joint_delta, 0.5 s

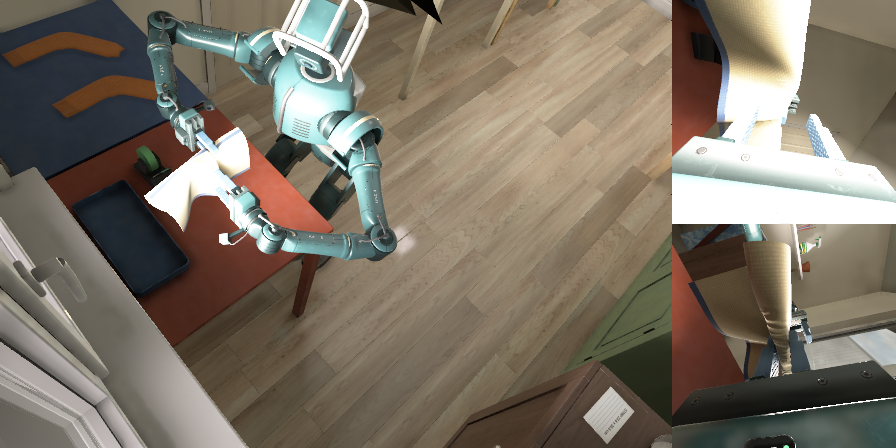R joints 101 46 -99 111 16 26 -10, 420 34 271, -1 100 1, 0 -1 100, 16. L joints 72 60 -62 99 -17 53 -164, 468 126 274, 3 -100 1, -1 1 100, 68. Torso joints 251. Base. Camera 858 762 1331, -44 -29 -85, -73 66 16

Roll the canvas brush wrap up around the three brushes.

R501500500500499501500484 L506396494528408388569500 B500500500
